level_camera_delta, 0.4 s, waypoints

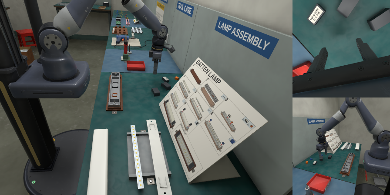R 91 431 925, 1 100 0, -6 0 -100, 70. Base. Camera 527, 5 57 82, 100 -9 0

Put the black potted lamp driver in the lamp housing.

R582522544500443500500 B500500500
